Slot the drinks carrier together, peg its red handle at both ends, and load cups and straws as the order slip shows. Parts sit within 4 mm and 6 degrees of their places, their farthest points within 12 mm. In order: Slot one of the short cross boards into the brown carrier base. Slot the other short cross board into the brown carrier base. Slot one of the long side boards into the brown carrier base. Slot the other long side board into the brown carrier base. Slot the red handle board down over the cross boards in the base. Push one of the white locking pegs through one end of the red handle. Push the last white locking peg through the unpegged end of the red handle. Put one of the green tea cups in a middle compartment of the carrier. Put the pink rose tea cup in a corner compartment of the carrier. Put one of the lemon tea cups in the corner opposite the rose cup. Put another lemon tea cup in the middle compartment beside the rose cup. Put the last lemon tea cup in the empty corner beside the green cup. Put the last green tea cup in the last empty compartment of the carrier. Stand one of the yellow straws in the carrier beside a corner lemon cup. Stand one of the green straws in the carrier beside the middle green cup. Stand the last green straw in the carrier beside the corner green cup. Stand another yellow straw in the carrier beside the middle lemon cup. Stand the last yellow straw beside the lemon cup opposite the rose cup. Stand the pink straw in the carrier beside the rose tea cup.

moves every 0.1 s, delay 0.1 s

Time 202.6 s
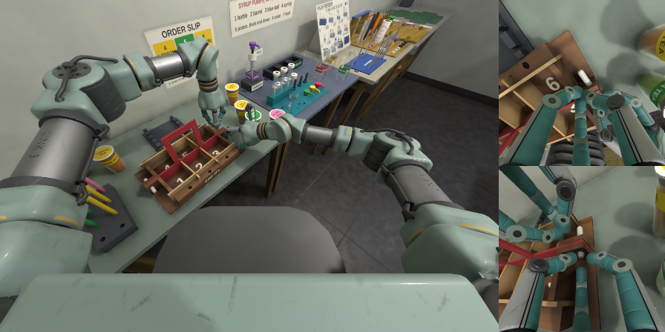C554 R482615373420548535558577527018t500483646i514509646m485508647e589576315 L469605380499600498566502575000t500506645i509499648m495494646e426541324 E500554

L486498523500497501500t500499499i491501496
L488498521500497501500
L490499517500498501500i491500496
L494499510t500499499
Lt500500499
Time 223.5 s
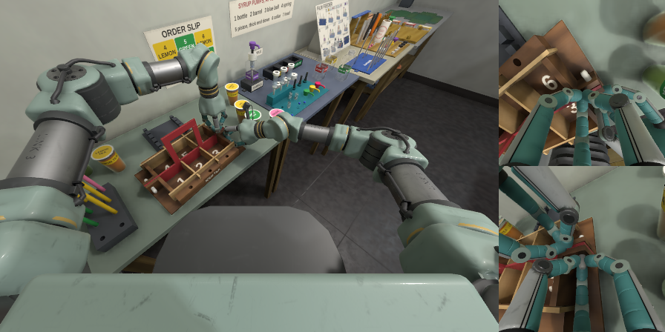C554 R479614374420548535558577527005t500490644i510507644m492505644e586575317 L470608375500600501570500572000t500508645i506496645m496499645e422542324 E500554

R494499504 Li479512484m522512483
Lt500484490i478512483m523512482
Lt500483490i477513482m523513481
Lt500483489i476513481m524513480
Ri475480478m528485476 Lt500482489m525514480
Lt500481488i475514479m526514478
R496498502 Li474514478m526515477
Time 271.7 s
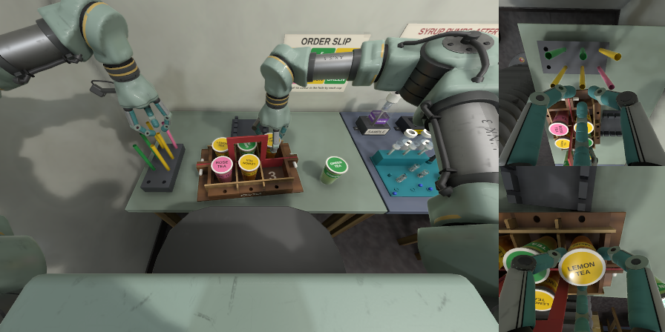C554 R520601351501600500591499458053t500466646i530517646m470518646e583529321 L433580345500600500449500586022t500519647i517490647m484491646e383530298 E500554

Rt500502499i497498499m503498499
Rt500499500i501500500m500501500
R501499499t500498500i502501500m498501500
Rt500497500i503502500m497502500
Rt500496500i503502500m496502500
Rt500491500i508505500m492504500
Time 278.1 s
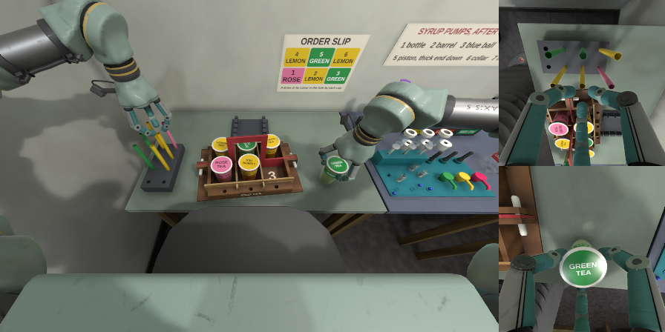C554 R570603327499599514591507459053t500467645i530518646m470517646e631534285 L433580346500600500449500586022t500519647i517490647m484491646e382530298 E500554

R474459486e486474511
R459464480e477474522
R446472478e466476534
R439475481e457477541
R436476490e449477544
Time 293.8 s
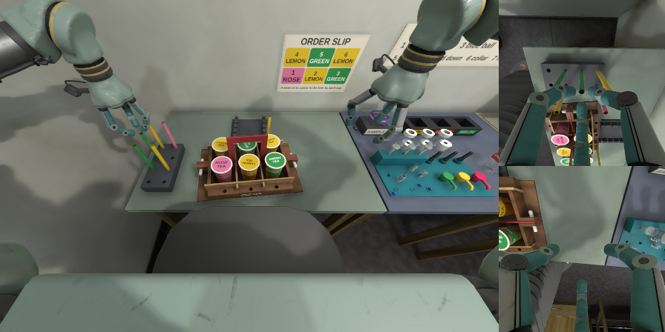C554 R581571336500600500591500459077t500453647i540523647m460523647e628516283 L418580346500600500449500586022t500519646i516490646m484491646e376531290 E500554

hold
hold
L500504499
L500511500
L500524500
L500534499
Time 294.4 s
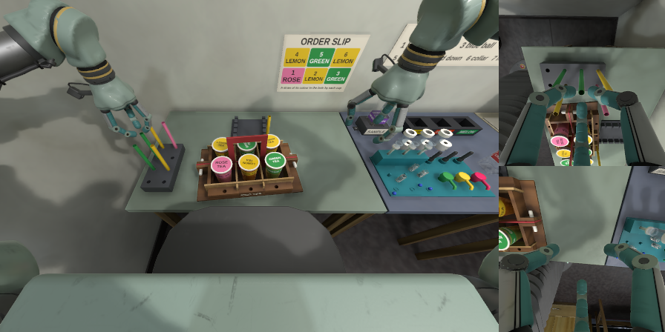C554 R581571336500600500591500459077t500453647i540523647m460523647e628516283 L418583346500600500450500586022t500519646i516490646m484491646e375533291 E500554

L500544499
L500548498
L500547499
L500542499500500500500t500496500i497502500m502501500
L500531499m503502500
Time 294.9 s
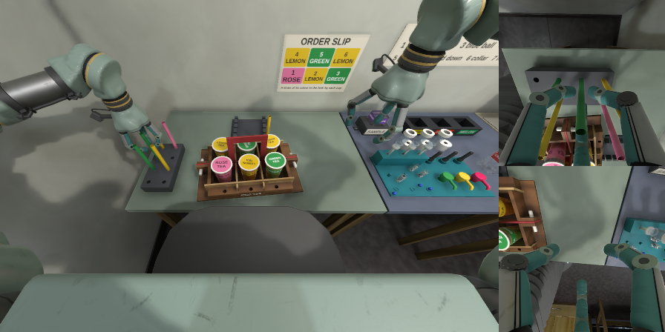C554 R581571336500600500591500459077t500453647i540523647m460523647e628516283 L418603346500600500449500586021t500519646i516491646m484491646e374543291 E500554

L500521499t500496500i496502500
L500510499t500496500i496502500m503502500
Lt500496500i496502500m503502500
Lm503502500
Lt500498499i497502498m503502499
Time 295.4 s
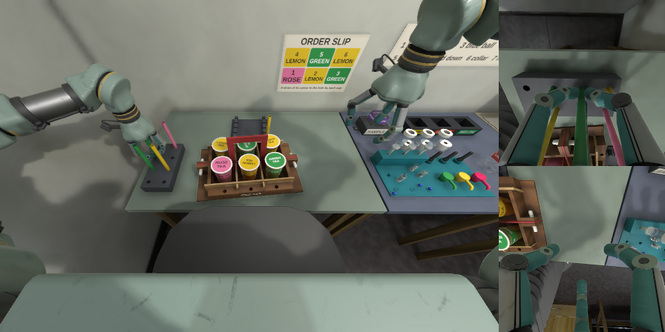C554 R581571336500600500591500459077t500453647i540523647m460523647e628516283 L418608346500600500449500586010t500512646i511493647m488493646e374546291 E500554

Lt500497499i496503498m504502498
Li495503498m505502498
Lt500497499m504502498
L501497499
L501492499
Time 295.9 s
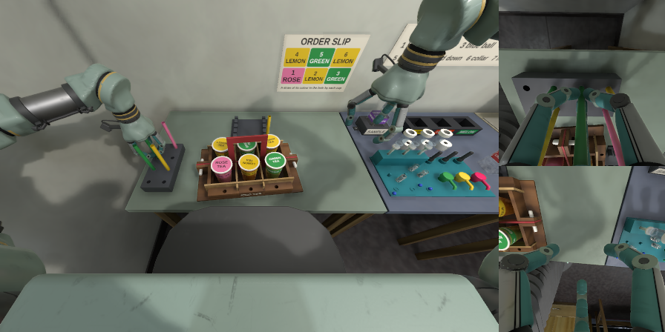C554 R581571336500600500591500459077t500453647i540523647m460523647e628516283 L418608346500600500449500586007t500511646i510494646m489494646e374546291 E500554

L501486499
L500477499
L500469499
L501457499
L504449497
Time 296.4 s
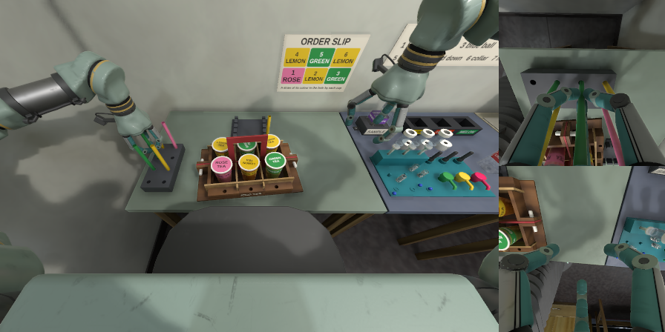C554 R581571336500600500591500459077t500453647i540523647m460523647e628516283 L418601346500600500449500586007t500511646i510495646m489494646e374543291 E500554

L513442494500501500500
L524443491500503500500
L540456487500506501500
L553472485499508501500
L563487489499509500500
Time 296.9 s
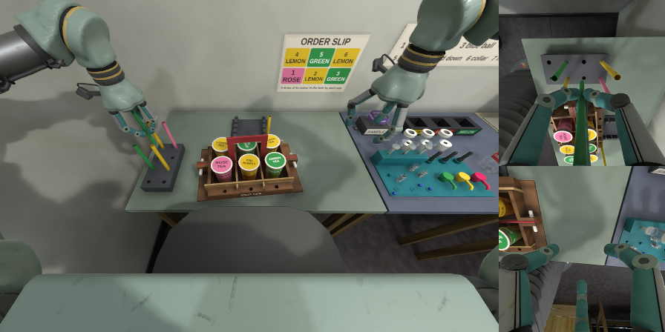C554 R581571336500600500591500459077t500453647i540523647m460523647e628516283 L427580344500600501453499588007t500511646i510495646m489494646e377532293 E500554

L568494496499510500500
L569497505500510499500
L569497512500511499500
L566497518500511499500
L565497523500511500500
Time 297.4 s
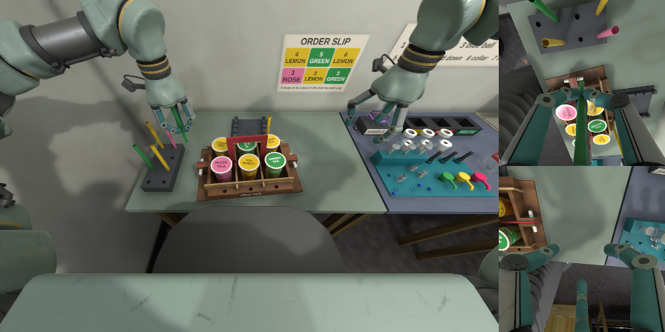C554 R581571336500600500591500459077t500453647i540523647m460523647e628516283 L458577345500600499468500595007t500511646i510495646m489494646e398528310 E500554

L563498527501510500500
L562498529501510500500
L561502530501510499500
L559507530501510499500i496501498m503503499
L553522527501509499500
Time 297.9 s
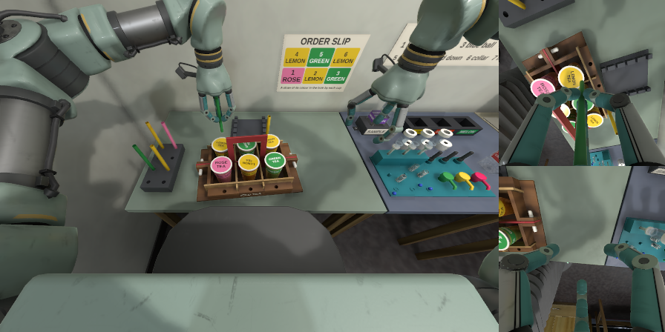C554 R581571336500600500591500459077t500453647i540523647m460523647e627516283 L484578357500600500483500598007t500511646i510494646m489494646e424526322 E500554

L545535523501508500500
L531547515
L518549509501503499500
L507542503
L501530500i498502499m503500499
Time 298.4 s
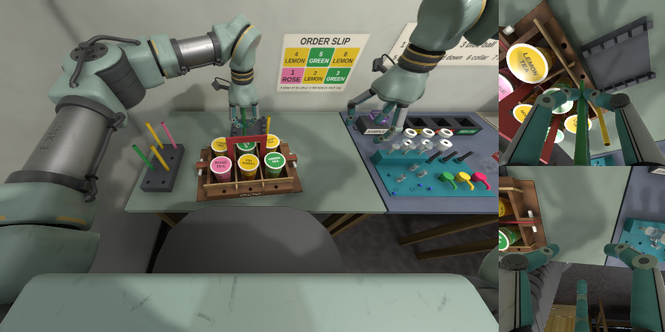C554 R581571336500600500591500459077t500453647i540523647m460523647e627516283 L497596364500600500490500600007t500511646i509494646m489495646e438537326 E500554

L499515499
L499506499500500500500
hold
hold
hold
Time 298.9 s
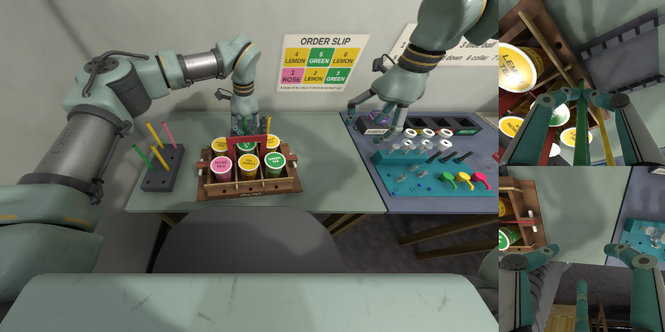C554 R581571336500600500591500459077t500453647i540523647m460523647e627516283 L498600364500600500490500600007t500511646i510494646m489494646e438540326 E500554

hold
hold
L498498499
hold
L498498499
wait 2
L499500498
L499501498
L499502498i497502498m503502498
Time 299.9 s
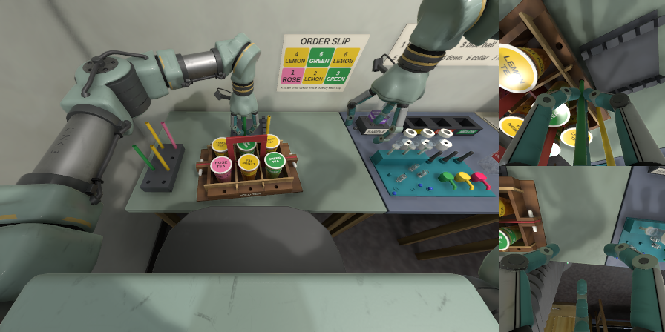C554 R581571336500600500591500459077t500453647i540523647m460523647e627516283 L497600364500600500490500600007t500511646i510494646m489494646e438540326 E500554

L499502499
hold
L498501500
L498500499
L497500497
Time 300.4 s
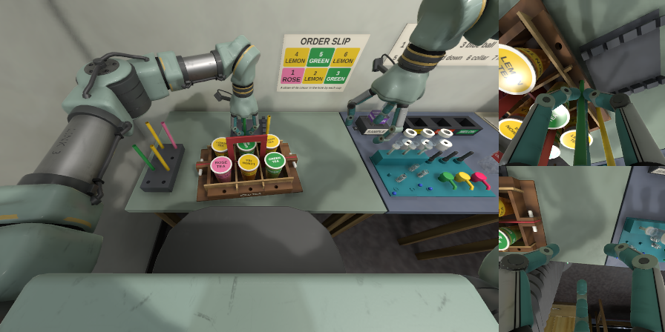C554 R581571336500600500591500459077t500453647i540523647m460523647e627516283 L497601364500600500490500600007t500511646i510495646m489495646e437541326 E500554

L499499496
L501499496
L502499499
L502500500
L500501501
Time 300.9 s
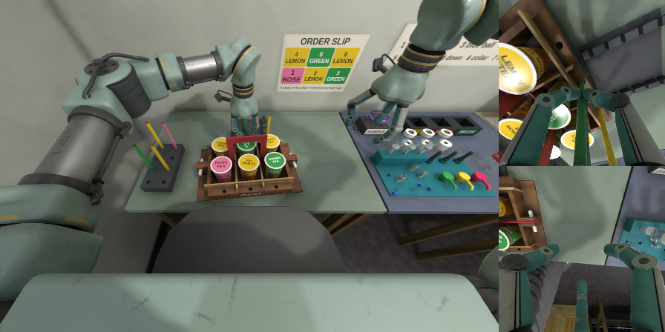C554 R581571336500600500591500459077t500453647i540523647m460523647e627516283 L498601364500600500490500600007t500511646i510495646m489495646e437541326 E500554

L498501499
L497501499
hold
hold
hold
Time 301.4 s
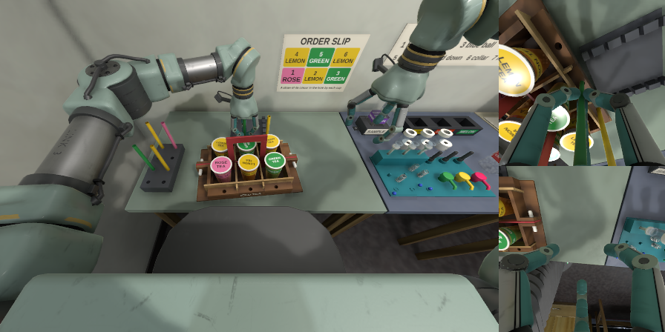C554 R581571336500600500591500459077t500453647i540523647m460523647e627516283 L497602364500600500490500600007t500511646i510495646m489495646e437541326 E500554

L499504499
L499508499
L499512499
L499511499t500498499i497501499m502501499
Lt500499500i499500500m501500500
Lt500501500i501500500m499500500
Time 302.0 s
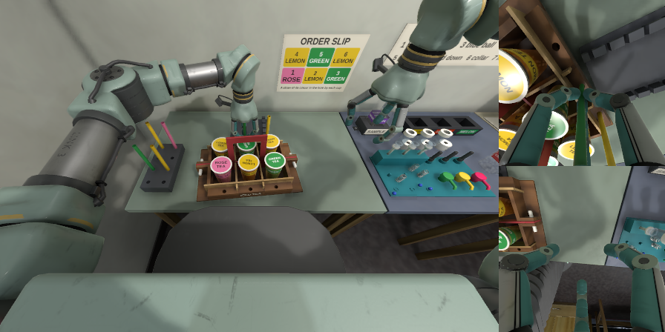C554 R581571336500600500591500459077t500453647i540523647m460523647e627516283 L497606364500600500490500600007t500511646i510494646m489495646e437544326 E500554

Lt500502500i502499500m498499500
Lt500504500i503498500m497498500
Lt500505500i504498500m496498500
Lt500506500i505497500m496497500
hold
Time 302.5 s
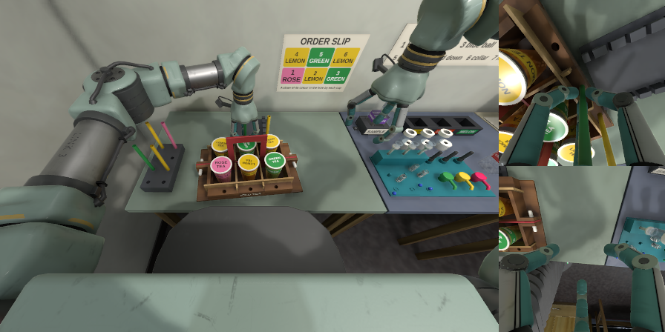C554 R581571336500600500591500459077t500453647i540523647m460523647e627516283 L497606364500600500490500600016t500516646i513493646m486493646e437544327 E500554

hold
hold
hold
hold
hold
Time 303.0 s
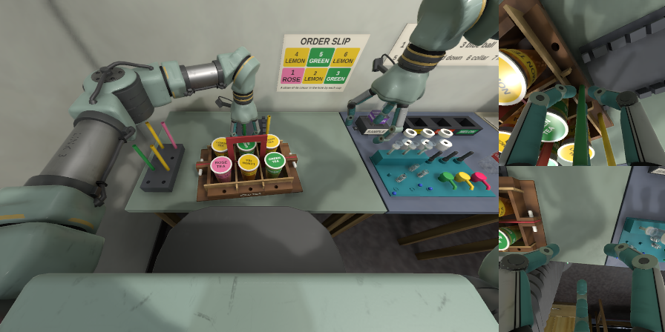C554 R581571336500600500591500459077t500453647i540523647m460523647e627516283 L497606364500600500490500600022t500519646i517491646m484491646e437544327 E500554

hold
L499498499
L499493499
L499485499
L500470498
